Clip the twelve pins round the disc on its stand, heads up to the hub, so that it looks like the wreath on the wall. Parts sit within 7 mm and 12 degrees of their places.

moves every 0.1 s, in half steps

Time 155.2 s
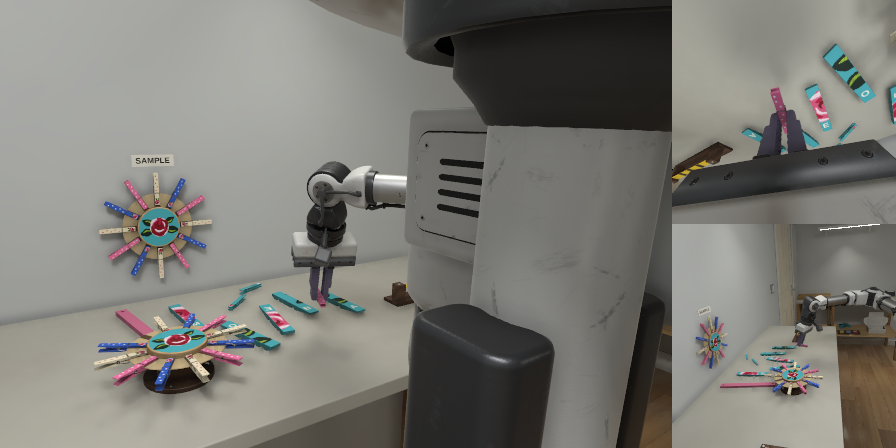C512 R490579463491596528403499475009e580525408

R363500461495458497500
R364500459495456497500
R364500459494456499500
R366500460496458499500
R366500460496458501500
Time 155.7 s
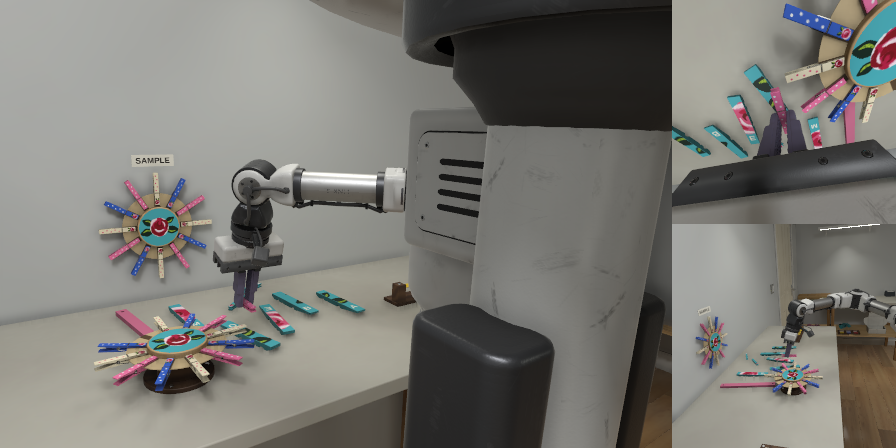C512 R456579453485597519419499442009e555525420

R366500460498456501500
R366500460499456504500
R366500460503458505500
R368502460505460505500
R375506464507462506500
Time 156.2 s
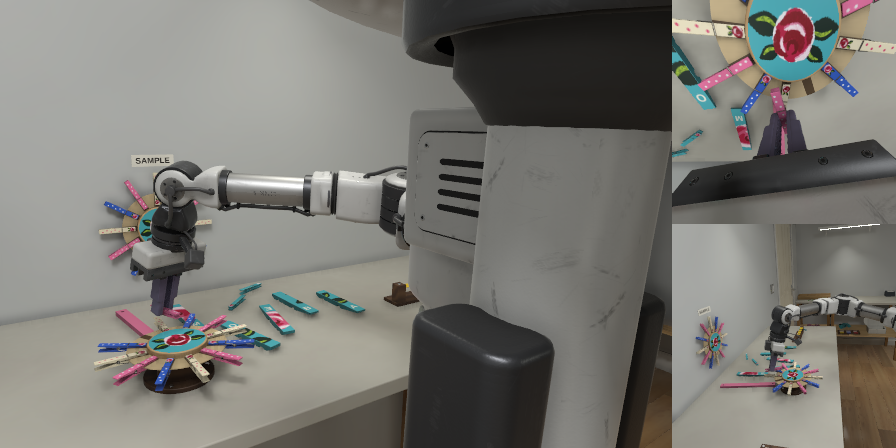C512 R423580443477596513445498416009e528527424

R389514467507464506500
R419530477507474504500
R454542486505484503500
R483534496
hold
